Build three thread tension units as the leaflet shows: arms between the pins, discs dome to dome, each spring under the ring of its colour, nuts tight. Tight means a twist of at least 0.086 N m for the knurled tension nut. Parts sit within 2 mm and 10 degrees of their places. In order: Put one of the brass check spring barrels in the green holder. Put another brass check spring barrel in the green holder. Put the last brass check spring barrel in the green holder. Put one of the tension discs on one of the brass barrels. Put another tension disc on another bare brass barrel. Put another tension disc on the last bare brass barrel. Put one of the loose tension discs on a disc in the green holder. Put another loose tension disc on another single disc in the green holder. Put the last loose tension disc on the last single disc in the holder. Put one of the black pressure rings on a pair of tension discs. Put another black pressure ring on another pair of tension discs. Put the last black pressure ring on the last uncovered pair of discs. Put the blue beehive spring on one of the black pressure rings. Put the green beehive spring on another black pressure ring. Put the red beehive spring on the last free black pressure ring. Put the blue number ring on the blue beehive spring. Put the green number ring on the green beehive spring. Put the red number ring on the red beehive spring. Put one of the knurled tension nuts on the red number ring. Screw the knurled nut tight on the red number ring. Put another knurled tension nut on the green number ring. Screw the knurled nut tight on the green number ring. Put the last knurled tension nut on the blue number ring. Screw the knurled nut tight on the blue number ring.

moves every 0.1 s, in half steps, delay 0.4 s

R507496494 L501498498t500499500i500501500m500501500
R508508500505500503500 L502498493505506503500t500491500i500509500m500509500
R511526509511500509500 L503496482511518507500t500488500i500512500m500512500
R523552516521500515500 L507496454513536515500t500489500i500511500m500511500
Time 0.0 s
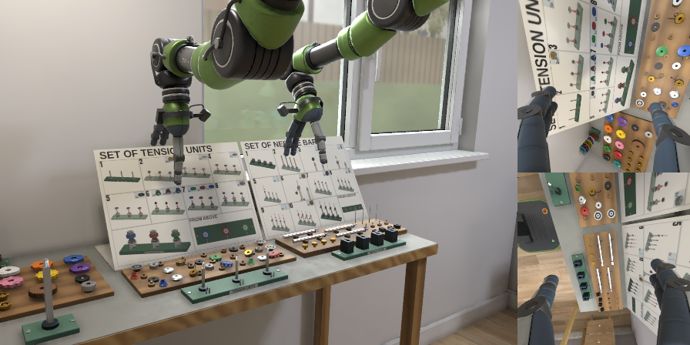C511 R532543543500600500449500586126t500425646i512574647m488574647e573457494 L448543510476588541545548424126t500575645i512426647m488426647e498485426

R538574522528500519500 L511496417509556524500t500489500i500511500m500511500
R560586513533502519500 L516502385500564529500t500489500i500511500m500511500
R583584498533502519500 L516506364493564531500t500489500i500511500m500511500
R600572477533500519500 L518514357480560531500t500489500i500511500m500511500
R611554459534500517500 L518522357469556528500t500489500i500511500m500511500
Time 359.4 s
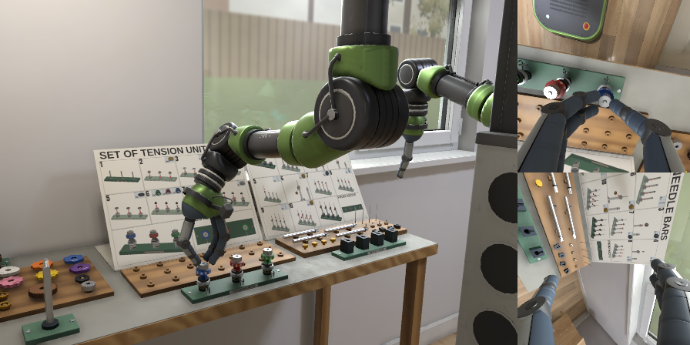C511 R590543559472572564460431560126t500425646i512574647m488574647e635508458 L474587468500600501435501424013t500517645i512487646m488486646e535510413

hold
hold
L502500499500498500500
hold
hold
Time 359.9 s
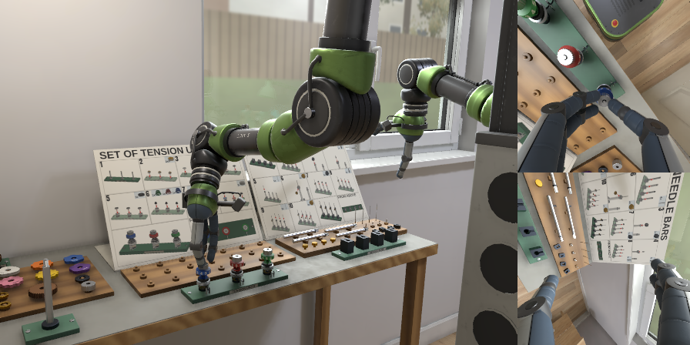C511 R590543559472572564460431560126t500425646i512574647m488574647e635508458 L474586468500600500483500401011t500515646i512487646m488486647e530509420

hold
L501498498500502500500t500497500i500502500m500503500
L501498498500504500500t500495500i500504500m500505500
L501498498500508500500t500495500
L502500499500516500500t500495500i500504500m500505500
L502500499502550499500t500494500i500504500m500505500
L500500500502588499500t500499500i500504500m500505500
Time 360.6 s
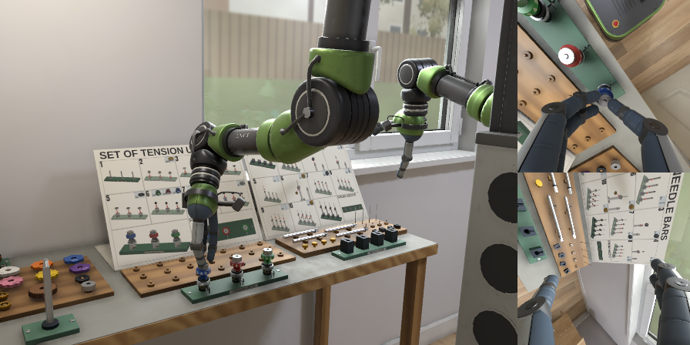C511 R590543559472572564460431560126t500425646i512574647m488574647e635508458 L474586468500600500483500401006t500512646i512489646m488489647e530509420

L500500500502618499500i500504500m500500499
L500502500500632500500t500493497i500502499m500504498
L501502498501638502500t500485493i500508496m500510495
L503502497501640502500t500478489i500514493m500515493
L504500499501640502500t500477487i500517491m500517492
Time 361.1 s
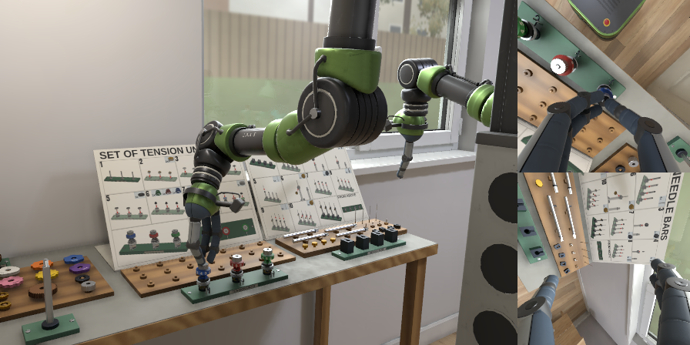C511 R590543559472572564460431560126t500425646i512574647m488574647e635508458 L474586468501600500447501415001t500511647i512492647m488492647e533510416

L504500499501638502500
L503500497501630502500
L503502497502622501500i500517492
L501500496502598501500
L501500496503564503500
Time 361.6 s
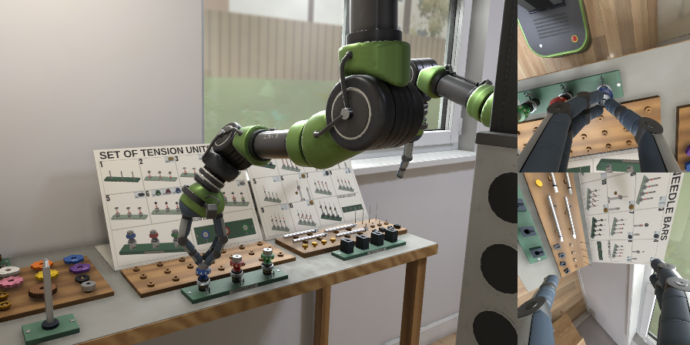C511 R590543559472572564460431560126t500425646i512574647m488574647e635508458 L474586468501600499400501502001t500510646i512491647m488493646e542508404

hold
L503498497501512502500m500506497
hold
hold
Lm500506496
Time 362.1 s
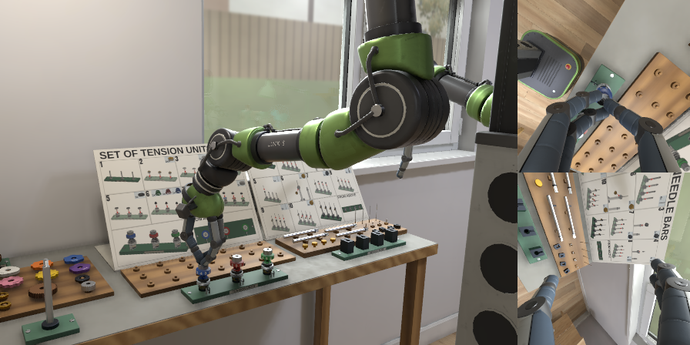C511 R590543559472572564460431560126t500425646i512574647m488574647e635508458 L474586468500600500414500551000t500508645i512489648m488502643e548507401

L503498497500494500500t500484492i500514493m500502498
L503500497500468500500t500496497i500505496m500492501
L503500497500436500500t500506500i500497499m500485504
L503498497500424500500t500508500i500496499m500485503
L499498498501440502500t500508501i500494500m500489503
Lt500505501i500497501
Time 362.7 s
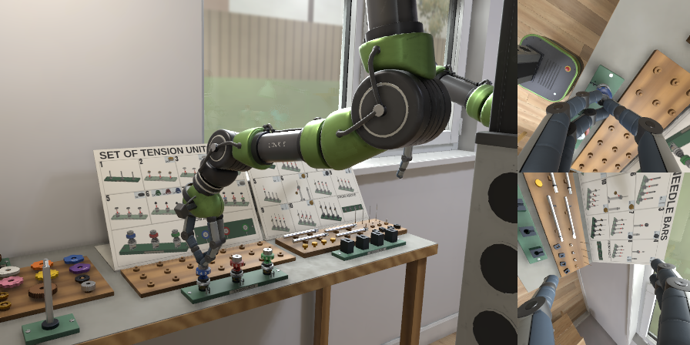C511 R590543559472572564460431560126t500425646i512574647m488574647e635508458 L474586468500600500414500550000t500508645i512489648m488501643e548507401

Lt500501501
L500498500500496500500
Lt500499500
hold
hold
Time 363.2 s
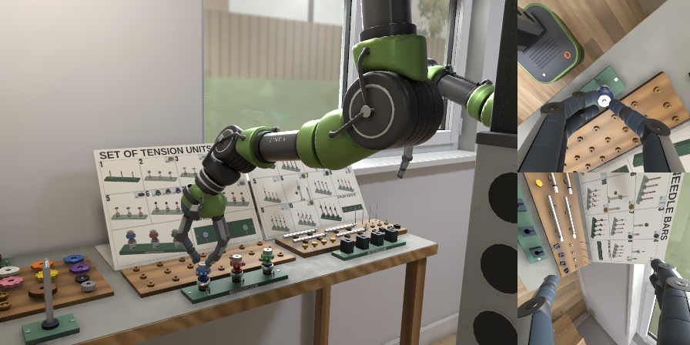C511 R590543559472572564460431560126t500425646i512574647m488574647e635508458 L474586468500600500401500516014t500517645i512485647m488486647e545508402

hold
Lt500494500i500506500m500505500
hold
L501500498i500506500m500505500
L501500498500502500500t500494500i500507500m500505500
L501500498500506500500t500494500i500502499m500505500
L501500498500510500500m500505500
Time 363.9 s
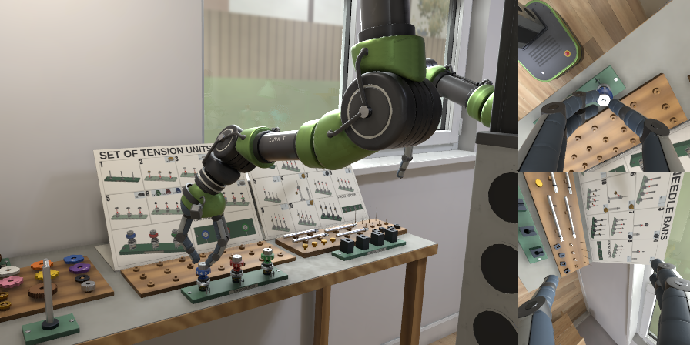C511 R590543559472572564460431560126t500425646i512574647m488574647e635508458 L474586468500600500401500515007t500512646i512489647m488488647e545508402

L501500498500510500500t500492496i500509496m500505498
L501502498500510500500t500485491i500515493m500511494
Lt500479487i500520491m500516491
hold
Lm500515492
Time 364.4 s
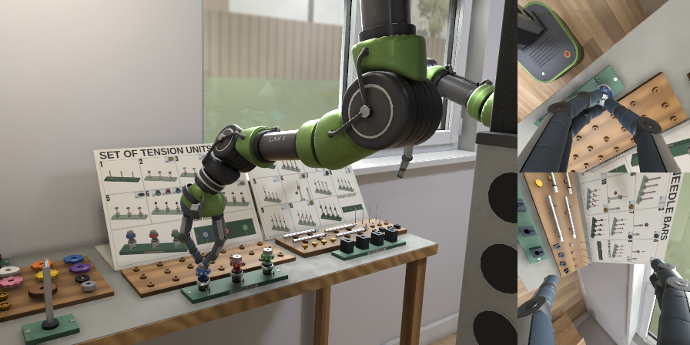C511 R590543559472572564460431560126t500425646i512574647m488574647e635508458 L474586468500600500402500518001t500509647i512490648m488492648e545508402

L501500498500502500500
hold
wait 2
L501500498500512500500
L501500498500522500500
L501500498500526500500
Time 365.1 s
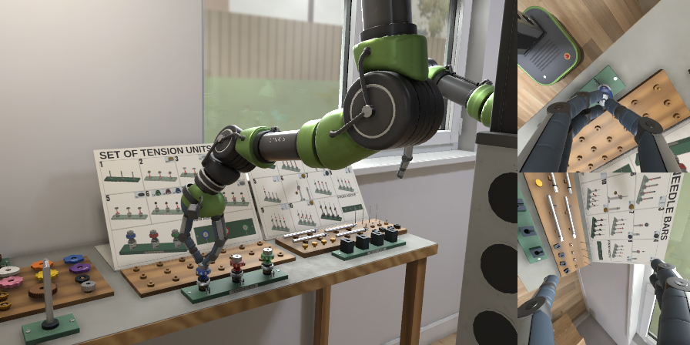C511 R590543559472572564460431560126t500425646i512574647m488574647e635508458 L474586468500600500402500522001t500510646i512490647m488493647e546508401

L501500498502526499500
hold
hold
hold
hold
L501500498500502500500
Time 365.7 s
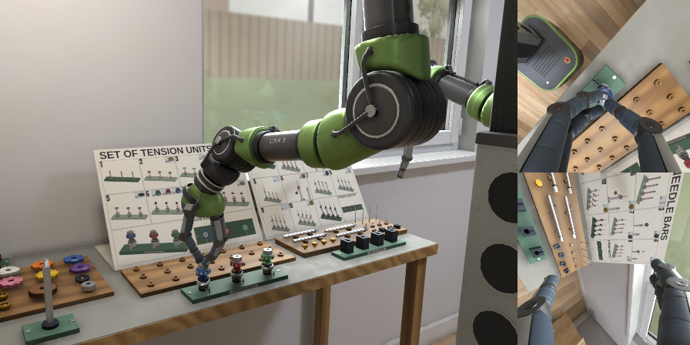C511 R590543559472572564460431560126t500425646i512574647m488574647e635508458 L474586468500600500406500534001t500509646i512490648m488493646e547507401

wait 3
L501500498500512500500
L501500498500522500500
L501500496500526500500
L501500496501526502500
hold
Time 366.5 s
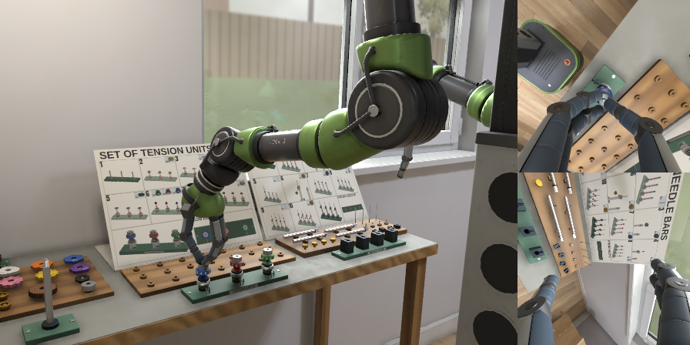C511 R590543559472572564460431560126t500425646i512574647m488574647e635508458 L474586468500600500407500537000t500509646i512490648m488493646e547507401

hold
L501500496500506500500
hold
hold
hold
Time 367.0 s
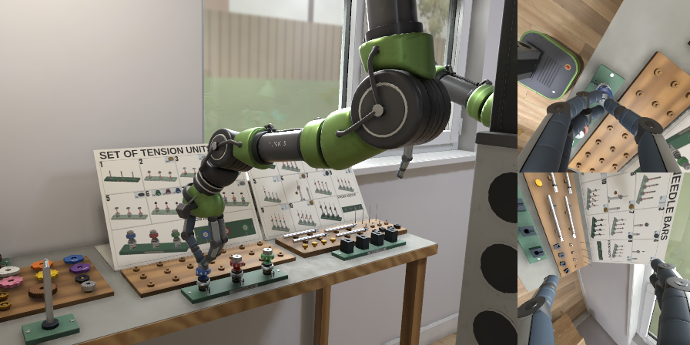C511 R590543559472572564460431560126t500425646i512574647m488574647e635508458 L474586468500600500413500550000t500509645i512489648m488494646e548507401

hold
L501498498500500500500
hold
hold
hold
L501498498500500500500
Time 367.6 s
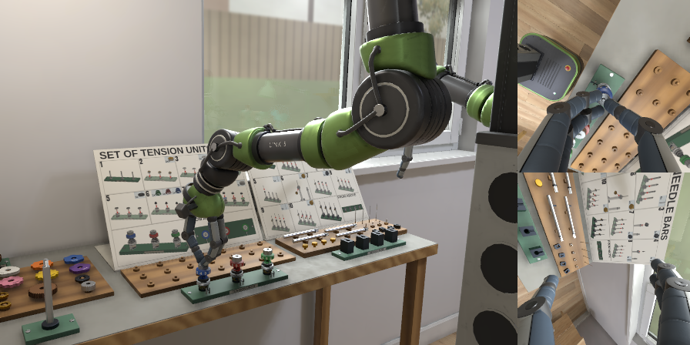C511 R590543559472572564460431560126t500425646i512574647m488574647e635508458 L474586468500600500414500551000t500509645i512489648m488494646e548507401

hold
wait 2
Lt500480489m500513493
Lt500487492i500514493m500507495
Lt500498498i500504497m500498499
Lt500505500i500498498m500493500
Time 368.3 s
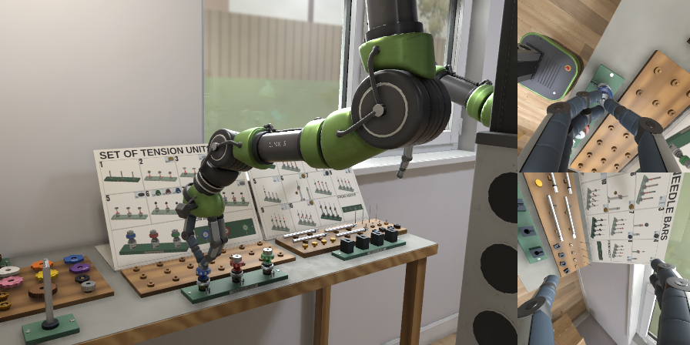C511 R590543559472572564460431560126t500425646i512574647m488574647e635508458 L474586468500600499414500551000t500509645i512489648m488494646e548507401

Lt500506501i500497499m500491501
Lt500507501i500496499m500491502
Lt500503500i500497500m500495501
Li500499500m500499500
Lt500499500
L500500500m500501500
hold
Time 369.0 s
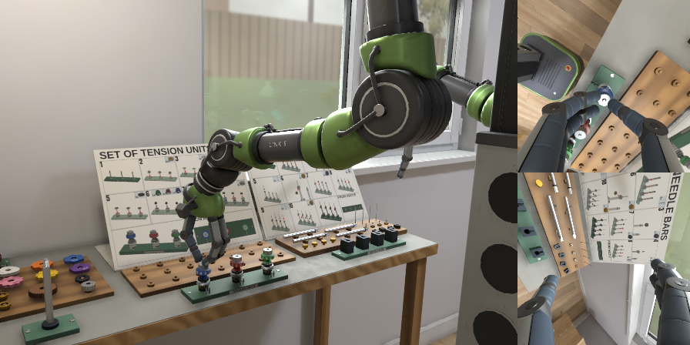C511 R590543559472572564460431560126t500425646i512574647m488574647e635508458 L474586468500600500414500551012t500515645i512486646m488486646e548507401

hold
L501496498t500501500i500499500m500499500
L501482498500502500500t500506500i500494500m500494500
L501464498
L506438498t500505500
L512416499
L525404501
L536406502
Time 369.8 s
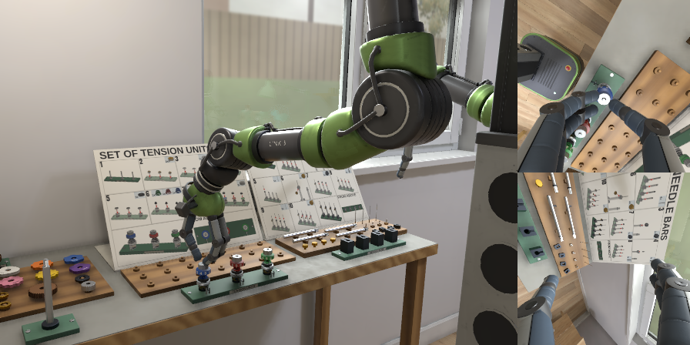C511 R590543559472572564460431560126t500425646i512574647m488574647e635508458 L474583468500600500414500551020t500519645i512482646m488482647e549507401

L547424503
L551446504
L543470504
L532488503
L519498501
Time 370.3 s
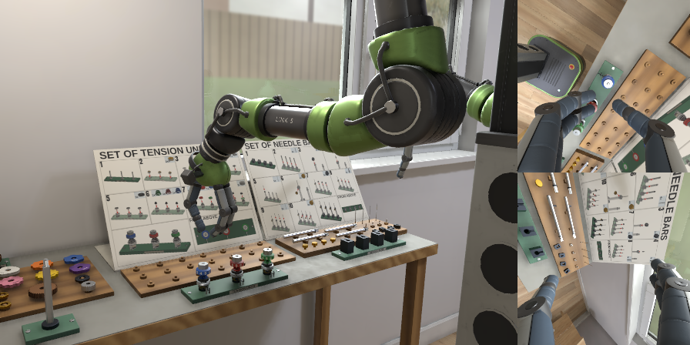C511 R590543559472572564460431560126t500425646i512574647m488574647e635508458 L479567469500600500414500552023t500521645i512480646m488480647e551506395

hold
hold
hold
hold
hold
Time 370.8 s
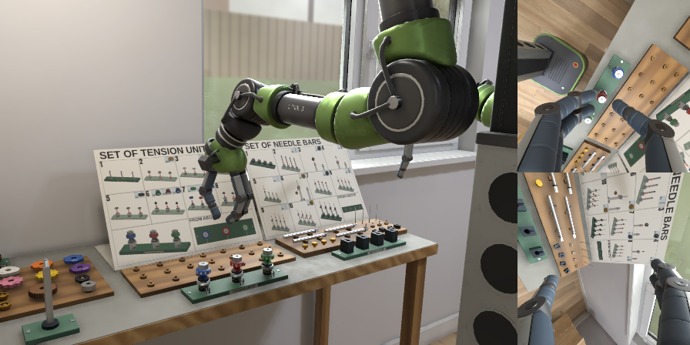C511 R590543559472572564460431560126t500425646i512574647m488574647e635508458 L485564469500600499414500551023t500521645i512480646m488480647e551505391

hold
hold
hold
hold
hold
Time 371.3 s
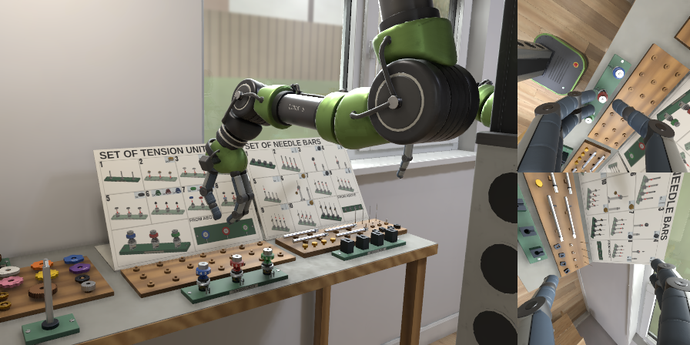C511 R590543559472572564460431560126t500425646i512574647m488574647e635508458 L485564469500600500414500551023t500521645i512480646m488480647e551505391

hold
hold
hold
hold
hold
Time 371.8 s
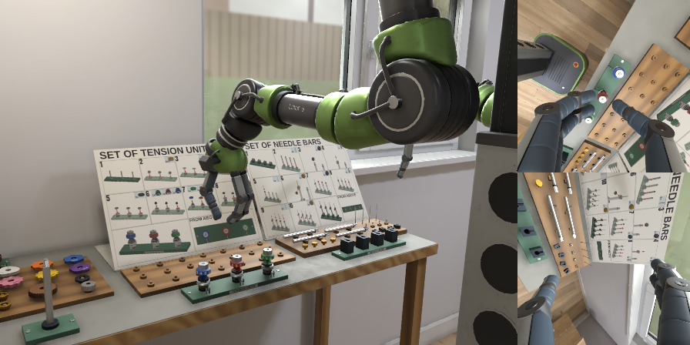C511 R590543559472572564460431560126t500425646i512574647m488574647e635508458 L485564469500600500414500551023t500521645i512480646m488480647e551505391

done
